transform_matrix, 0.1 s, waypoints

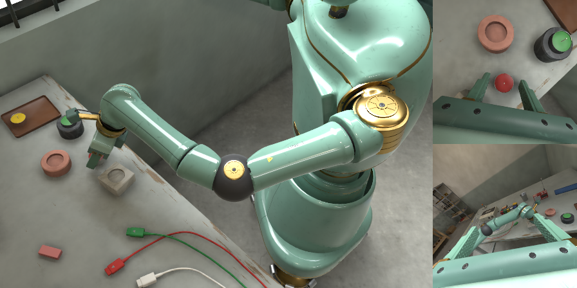R 452 -87 387, 54 81 -24, 74 -59 -32, 110. L 720 64 25, 41 -13 -90, -29 -96 0, 58. Camera 577 733 846, -15 -62 -77, -98 18 5
right matrix: 0.403 0.740 0.539 0.452 0.002 -0.589 0.808 -0.087 0.915 -0.325 -0.239 0.387; gripper: 0.110
left matrix: 0.862 -0.294 0.412 0.720 -0.266 -0.956 -0.127 0.064 0.431 0.000 -0.902 0.025; gripper: 0.058

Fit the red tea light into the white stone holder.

right matrix: 0.403 0.740 0.539 0.452 0.002 -0.589 0.808 -0.086 0.915 -0.324 -0.238 0.387
left matrix: 0.863 -0.294 0.412 0.720 -0.265 -0.956 -0.127 0.064 0.431 0.001 -0.902 0.025; gripper: 0.035
